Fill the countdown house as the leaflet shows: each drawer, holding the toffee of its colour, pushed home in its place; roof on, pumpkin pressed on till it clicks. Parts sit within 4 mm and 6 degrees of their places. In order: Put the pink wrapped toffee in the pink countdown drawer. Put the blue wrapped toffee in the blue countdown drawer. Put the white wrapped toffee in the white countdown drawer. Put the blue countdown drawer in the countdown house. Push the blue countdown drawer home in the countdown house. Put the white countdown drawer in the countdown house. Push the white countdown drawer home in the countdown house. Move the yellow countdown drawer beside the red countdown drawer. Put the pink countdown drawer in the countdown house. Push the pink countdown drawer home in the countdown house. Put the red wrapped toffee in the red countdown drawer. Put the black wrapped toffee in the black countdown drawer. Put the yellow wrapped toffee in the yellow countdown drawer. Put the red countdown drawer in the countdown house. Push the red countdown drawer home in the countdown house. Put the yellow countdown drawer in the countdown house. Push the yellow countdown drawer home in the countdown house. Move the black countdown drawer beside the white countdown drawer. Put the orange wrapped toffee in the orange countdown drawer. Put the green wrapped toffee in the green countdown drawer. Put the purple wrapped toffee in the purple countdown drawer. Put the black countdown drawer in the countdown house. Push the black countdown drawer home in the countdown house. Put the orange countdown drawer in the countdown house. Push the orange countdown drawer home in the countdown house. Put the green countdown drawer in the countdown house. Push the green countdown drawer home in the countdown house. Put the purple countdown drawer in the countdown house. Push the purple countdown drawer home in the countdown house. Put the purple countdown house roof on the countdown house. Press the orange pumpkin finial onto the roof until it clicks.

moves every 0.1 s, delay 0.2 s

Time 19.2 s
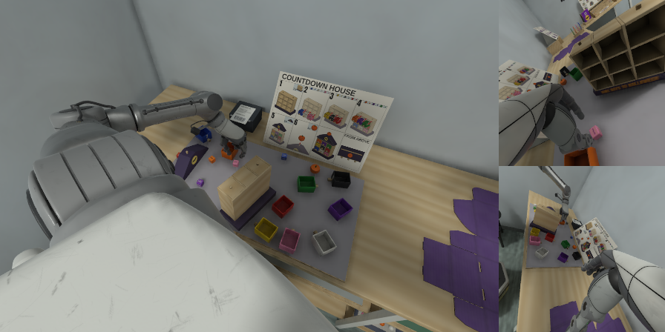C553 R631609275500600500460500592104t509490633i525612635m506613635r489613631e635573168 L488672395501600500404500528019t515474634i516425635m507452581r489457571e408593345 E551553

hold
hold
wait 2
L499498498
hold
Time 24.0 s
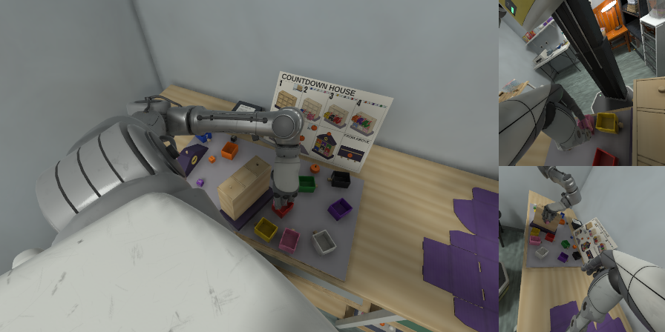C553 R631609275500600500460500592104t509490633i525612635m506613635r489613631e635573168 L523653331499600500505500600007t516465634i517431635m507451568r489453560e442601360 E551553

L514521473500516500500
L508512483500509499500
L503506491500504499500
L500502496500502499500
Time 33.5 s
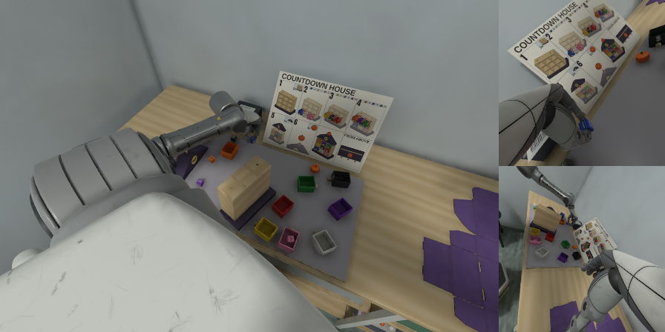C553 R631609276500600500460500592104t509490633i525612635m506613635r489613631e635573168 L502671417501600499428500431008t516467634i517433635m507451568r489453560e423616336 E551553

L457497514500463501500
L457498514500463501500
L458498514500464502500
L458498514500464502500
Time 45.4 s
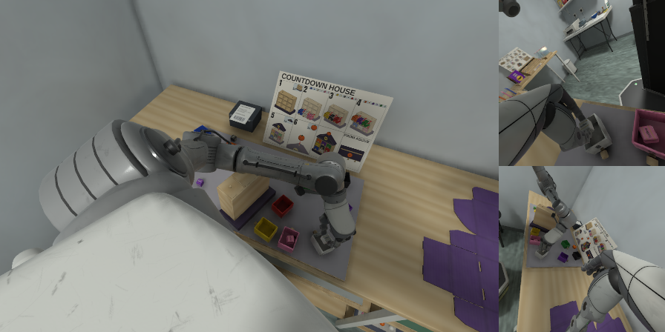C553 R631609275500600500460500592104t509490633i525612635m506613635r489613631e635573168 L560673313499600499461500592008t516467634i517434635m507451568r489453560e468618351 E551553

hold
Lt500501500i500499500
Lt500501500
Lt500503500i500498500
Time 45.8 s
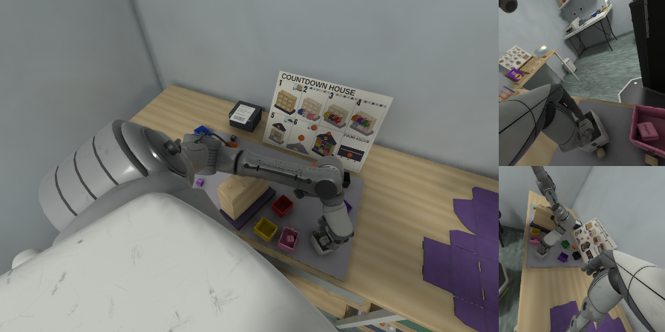C553 R631609275500600500460500592104t509490633i525612635m506613635r489613631e635573168 L560676313499600499461500592011t515469634i517432636m507451568r489453560e468619350 E551553

hold
Li500497500m500500502r500501502
Lt500500501i500497500m500499504r500502505
Lt500499500i499499500m500501506
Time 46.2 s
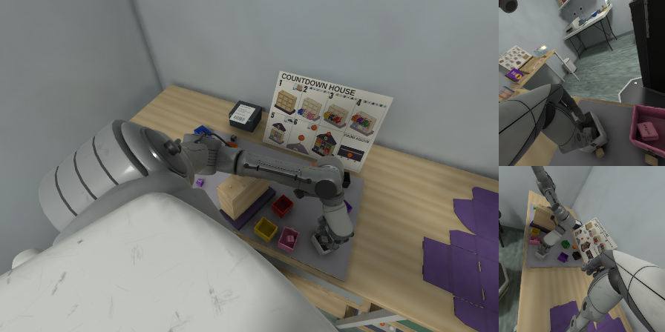C553 R631609275500600500460500592104t509490633i525612635m506613635r489613631e635573168 L560676313499600500461500592014t515471634i517430636m507451568r489453560e468619350 E551553

L499496499t500502500i500497500r500502505
L499490499m499500503r500501505
L500479500i500498500m499500502r500501505
L500466500m500500502
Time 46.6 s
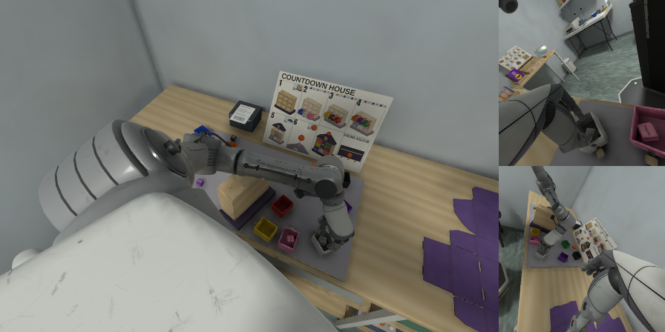C553 R631609275500600500460500592104t509490633i525612635m506613635r489613631e635573168 L560676313499600500461500592015t515471634i516428636m507452573r489455566e468619350 E551553

L499454500m500500502r500500502
L499446500m500500502
L499441499m500500502e509481516
L499439499m500500502
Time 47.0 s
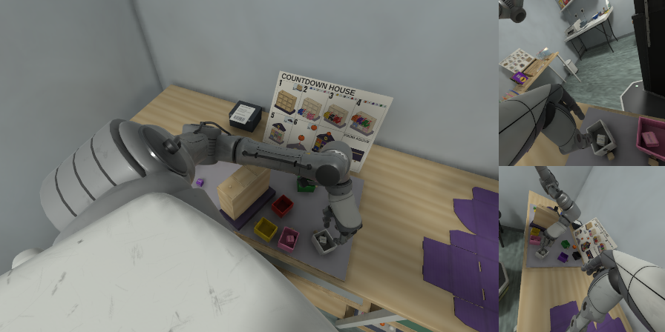C553 R631609275500600500460500592104t509490633i525612635m506613635r489613631e635573168 L560659313499600500461500592018t515473634i517426636m507452576r489456571e468614355 E551553

L498440500m500500502
L499443500m500500502
L499454500
L499468500m500501501
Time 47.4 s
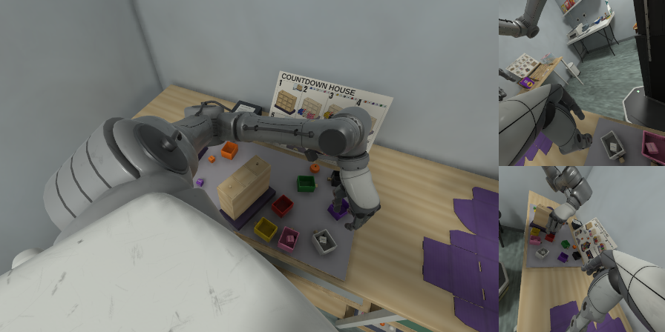C553 R631609275500600500460500592104t509490633i525612635m506613635r489613631e635573168 L560633313500600500461500592018t515473634i517426636m507452578r489456571e472604362 E551553

L499482499m500501501
L499492499
L499498500
hold
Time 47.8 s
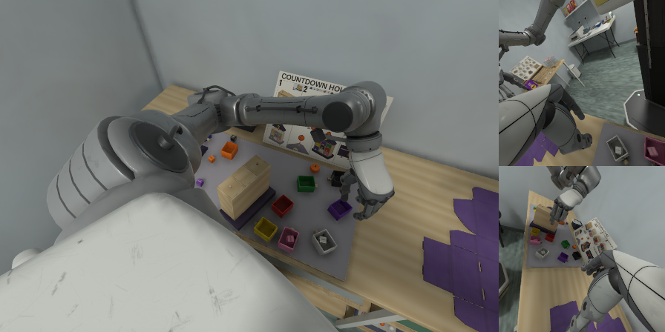C553 R631609275500600500460500592104t509490633i525612635m506613635r489613631e635573168 L560621313499600500461500592017t515473634i517426636m507453580r489456571e476597367 E551553

hold
B500503504
B500512516
B499523531
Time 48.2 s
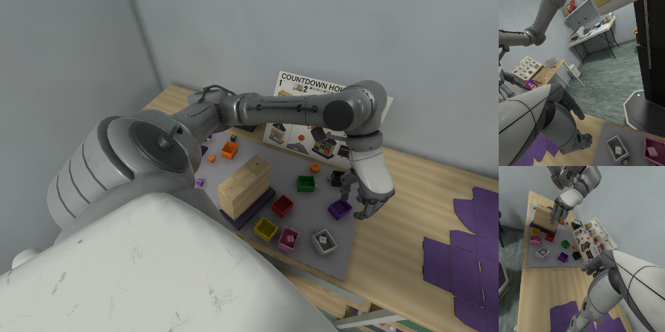C553 R631609275500600500460500592104t509490633i525612635m506613635r489613631e635573167 L560621313499600500461500592017t515473634i517426636m507453580r489456571e476597367 E551553

B498533545
B497542556
B496548564
B495551569
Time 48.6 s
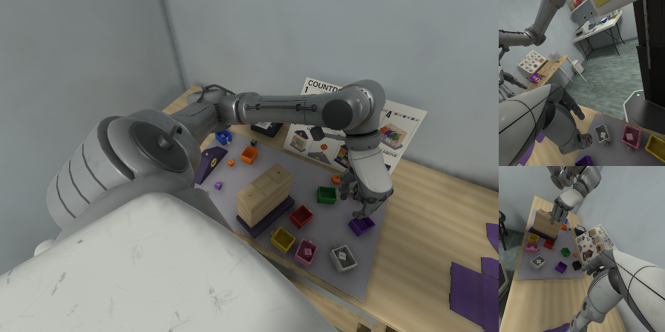C553 R630609277499600500460499592104t509490633i525612635m506613635r489613631e633573164 L559621314498600500461499592017t515473634i517426636m507453580r489456571e479596367 E551553

B495552570
B496549566
B497544560
B497536550
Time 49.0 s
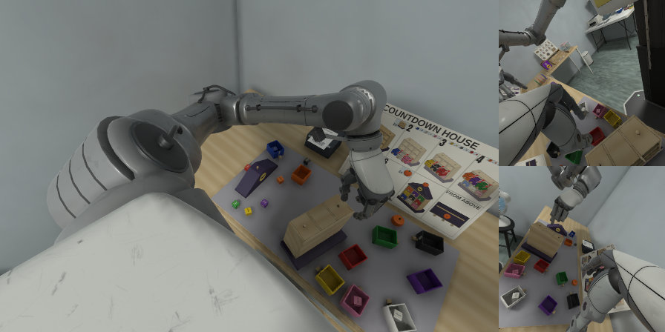C553 R631609275500600500460500592104t509490633i525612635m506613635r489613631e635573161 L560621312499600499461500592017t515473634i517426636m507453580r489456571e481597364 E551553

B498527537
B499516522
hold
hold
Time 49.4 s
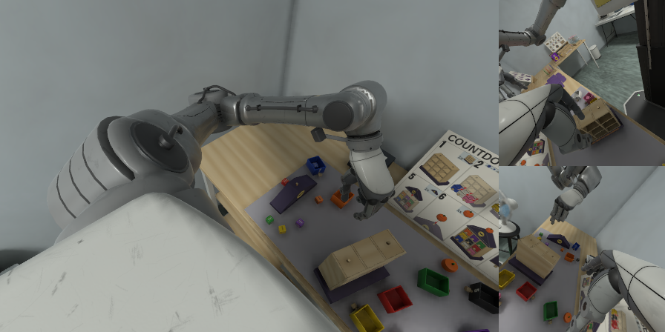C553 R632608275500600499460501592104t509490633i525612635m506613635r489613631e636573164 L560621312499600499461501592017t515473634i517426636m507453580r489456571e479597364 E551553

hold
hold
hold
hold
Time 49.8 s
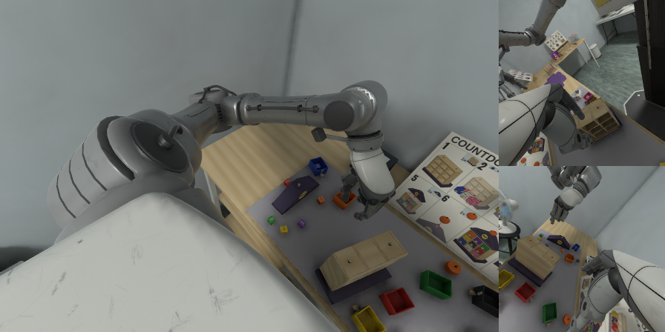C553 R631609276499600500460500592104t509490633i525612635m506613635r489613631e634573168 L560621313499600500461500592017t515473634i517426636m507453580r489456571e475597368 E551553

hold
hold
hold
hold
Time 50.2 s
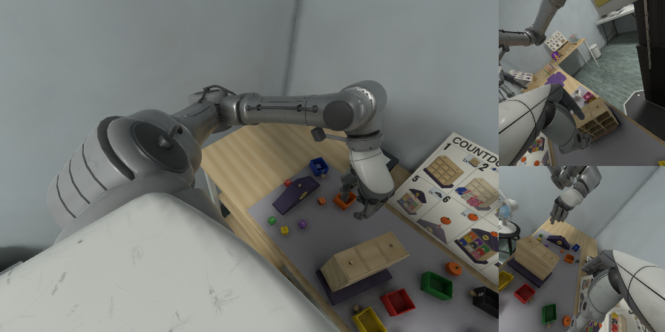C553 R631609275500600500460500592104t509490633i525612635m506613635r489613631e635573167 L560621313499600500461500592017t515473634i517426636m507453580r489456571e476597366 E551553

R498500500 L499501500
R498506500e500508502 L498506500e501507500
R499514500e500516502 L498514500e501515500
R499521499e500522502 L499521500e501521499
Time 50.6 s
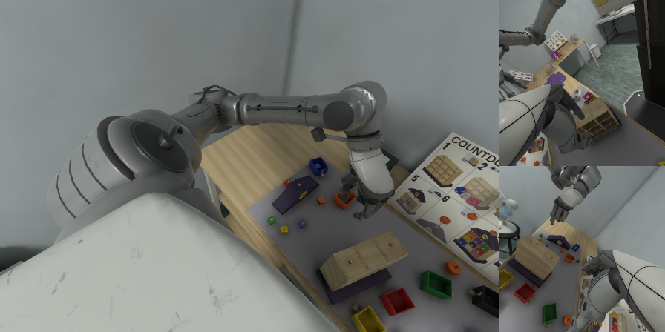C553 R631609276500600500460500592104t509490633i525612635m506613635r489613631e635573168 L560621313499600500461500592017t515473634i517426636m507453580r489456571e476597367 E551553

R499524500e500523502 L500525499e500523499
R499524500e500523502 L499524499e501523499
R499521499e500522502 L499521500e501522500
R499517499e500521502 L499518500e502520500
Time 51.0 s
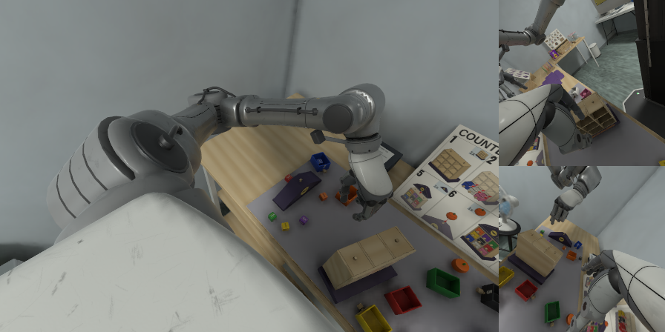C553 R631611276499600500460500592104t509490633i525612635m506613635r489613631e634572168 L560623313499600499461500592017t515473634i517426636m507453580r489456571e476596366 E551553

R499512499e501518503 L499512499e503517502
L499504499
hold
hold
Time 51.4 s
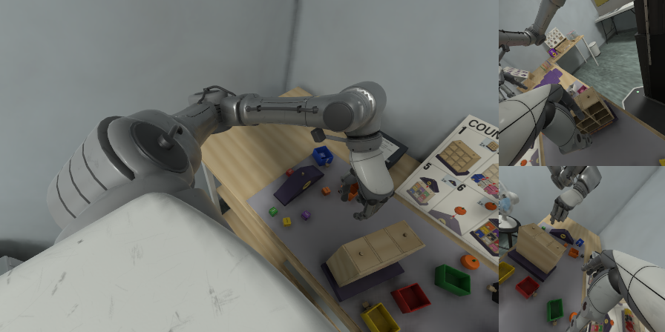C553 R631609275500600500460500592104t509490633i525612635m506613635r489613631e635573168 L560621313499600500461500592017t515473634i517426636m507453580r489456571e476597367 E551553

hold
hold
R499500500 L499500500 E498500
E481501
E452503
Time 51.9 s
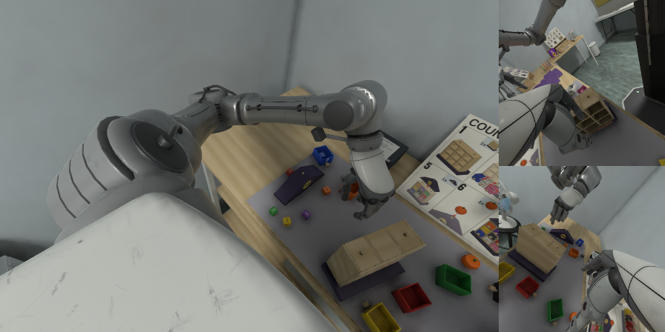C553 R631609275500600500460500592104t509490633i525612635m506613635r489613631e635573168 L560621313499600500461500592017t515473634i517426636m507453580r489456571e476597367 E551553

E418505
E389506
E372507
E369507
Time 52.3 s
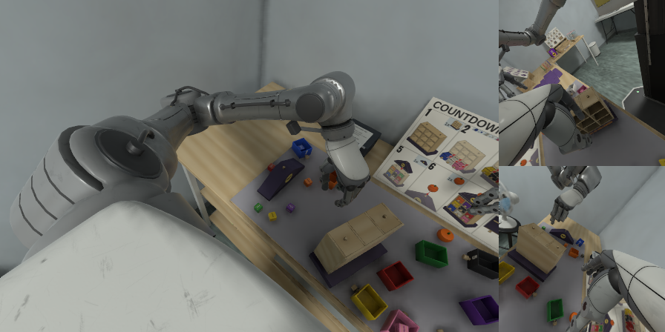C554 R622609297500600500445500584104t509490633i525612635m506613635r489613631e644573191 L546621322499600499446500584017t515473634i517426636m507453580r489456571e454596361 E541553

E381506
R499499499 E406505
E442503
hold
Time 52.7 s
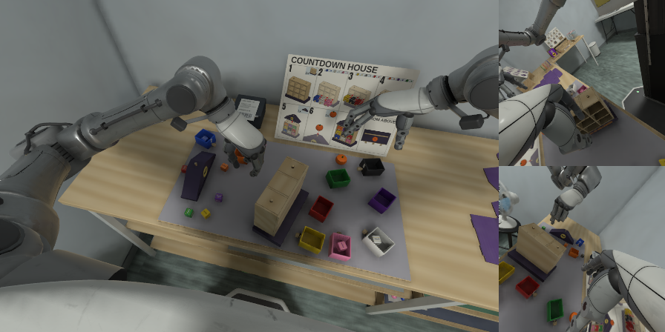C555 R570608351500600500409500543104t509490633i525612635m506613635r489613631e644572272 L492620332499600499410500543017t515473634i517426636m507453580r489456571e393596317 E510555

hold
hold
hold
hold
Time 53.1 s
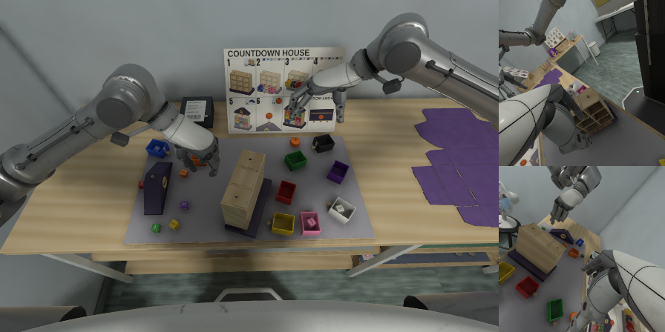C556 R545608362500600500403500524104t509490633i525612635m506613635r489613631e633572300 L473620328500600499403500525017t515473634i517426636m507453580r489456571e379596294 E498555

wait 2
Lt499503501i500495501m499500503
Lt498514502i502485502m499496520
Lt496526501i505471501m497475544
Lt495528499i505472499m499451550
Lt496525497i506478497m500439534
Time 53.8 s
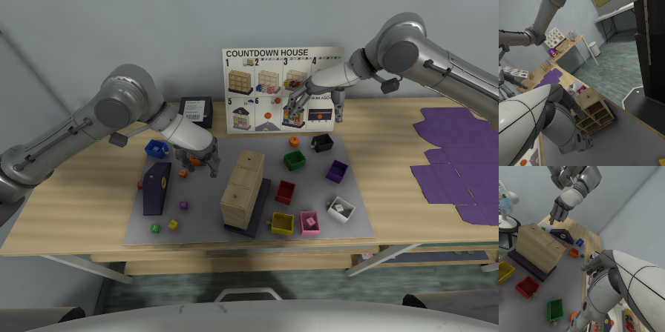C556 R545608363500600500403500523104t509490633i525612635m506613635r489613631e633572300 L472620328500600499403500524030t513481635i518416637m506453592r489456571e379596294 E498555

Li505489497m502463512
Lm502478501
Li502498500m501492499
hold
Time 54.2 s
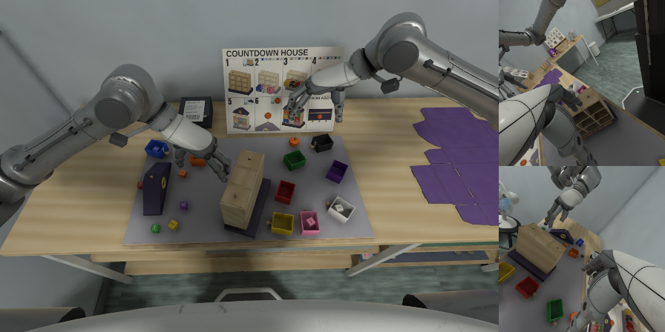C556 R545608363500600500403500523104t509490633i525612635m506613635r489613631e633572300 L472620328500600499403500524102t509510633i525389635m506394636r489456571e379596294 E498555

L497501501501498500500t501494501i500507501m500506500
L492504506502494500500t501491501i500511501m500511500
L484510514504487499500t502489501i500512500m500512500
L475515522507479499500t502489500i500510500m500510500
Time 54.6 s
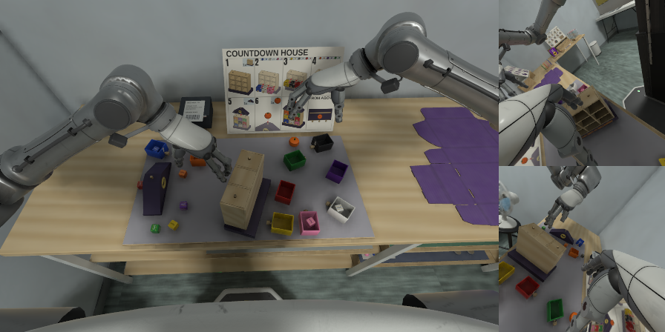C556 R545608363500600500403500523104t509490633i525612635m506613635r489613631e633572300 L471620329500600500402500522099t509507634i526392636m506391635r489456571e378596293 E498555

L468519528510474500500t502490500i500510500m500510500
L465522532511471501500t501491500i500504500m500505500
L465524535511469502500t501497500i500504500m500505500e498523468
L465524535512469504500i500500499m500501500e506527473
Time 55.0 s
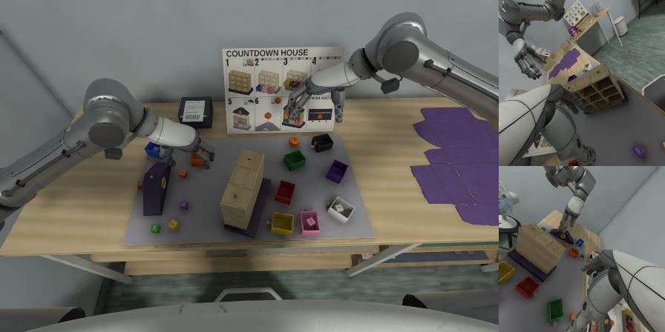C556 R545608363500600500403500523104t509490633i525612635m506613635r489613631e633572300 L460628340499600510401500489072t511494634i526406636m506405635r489456571e372599283 E498555

L465523535511469505500t500496500i500503500m500504500r500500499e512529479
L466523535511469506500t500498500i500501500m500501500r500500501
L466524536510469508500t500497500i500502500m500502500r500501500
L466524536509469509500t500501500i499500500m500499500r500500501
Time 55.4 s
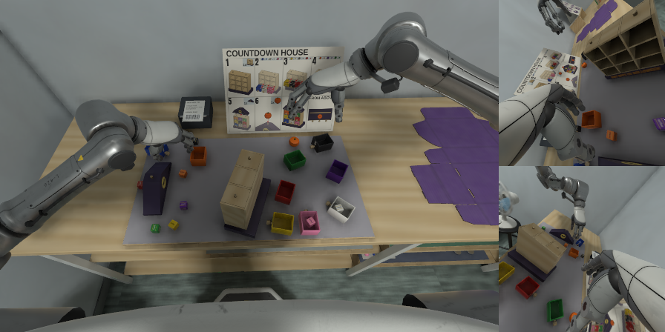C556 R545608363500600500403500523104t509490633i525612635m506613635r489613631e633572300 L446637355489597520413500450067t512491634i526407635m507408635r489456571e374609271 E498555

L468523535508470510500i500499500
L470522533507472510500t500501500i500499500
L476518528506477508500
L484511518504484506500
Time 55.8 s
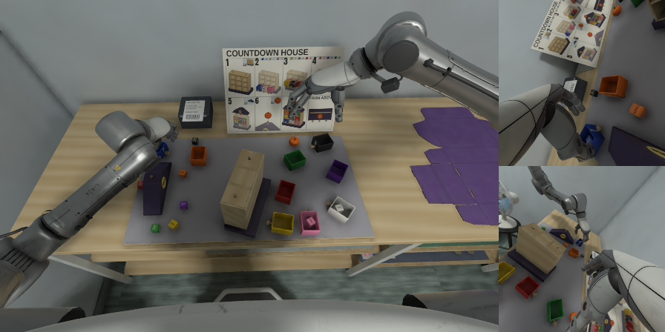C556 R545608363500600500403500523104t509490633i525612635m506613635r489613631e633572300 L429648373465592519449499414065t512490634i525408635m507408635r489456571e385620270 E498555

L491505509502491504500
L496502504501496503500
hold
hold
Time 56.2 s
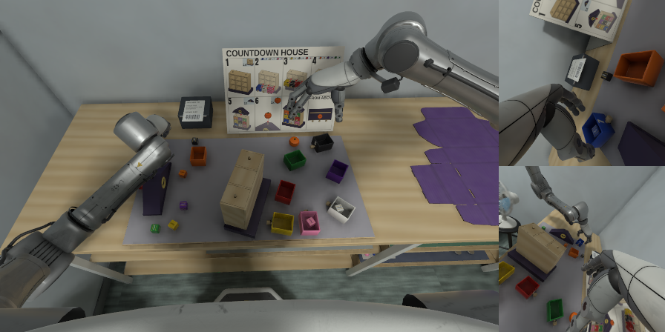C556 R545608362500600500403500523104t509490633i525612635m506613635r489613631e633572300 L422653380455588514468499405066t512490634i525408635m507408635r489456572e393625274 E498555

L500499499501500500500
hold
hold
hold
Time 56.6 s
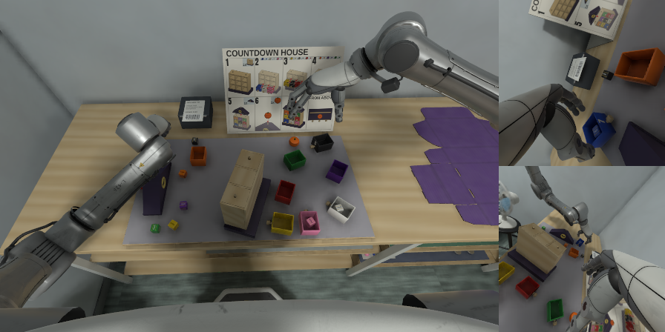C556 R545608363500600500403500523104t509490633i525612635m506613635r489613631e633572300 L422653380454588515469500405066t512490634i525408635m507408635r489456572e394625275 E498555

hold
L499499499
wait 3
L499503499
L499508499
L500514499
L500517499t500499500i500502500m500502500
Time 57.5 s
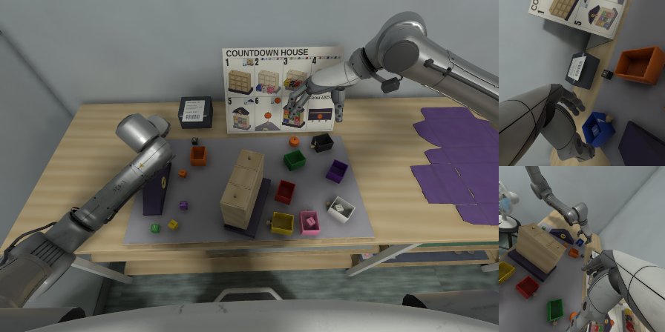C556 R545608363500600500403500523104t509490633i525612635m506613635r489613631e633572300 L421654380454588515469500405066t512490634i525408635m507408635r489456572e394625274 E498555

L500518499500501500500t501496500i500505500m500505500
L500516498i500505500
L499511499t501496500i500505500m500505500
L499506499t501496500i500505500m500505500
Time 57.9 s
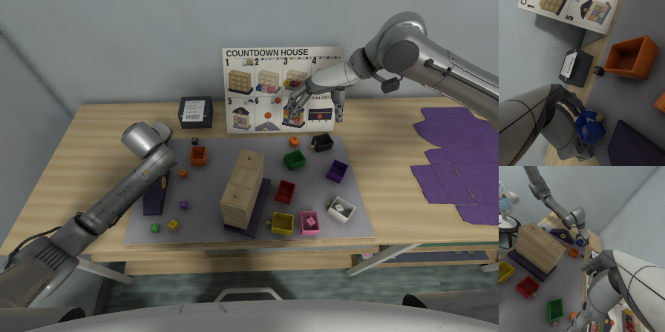C556 R545608363500600500403500523104t509490633i525612635m506613635r489613631e633572300 L421662380454588515468500405061t512488634i525411635m506411635r489456572e395627273 E498555

L500502499t501496500i500505500m500505500
L500500499t501496500i500505500m500505500
Lt501496500i500505500m500505500
Lt500501500i500505500m500505500
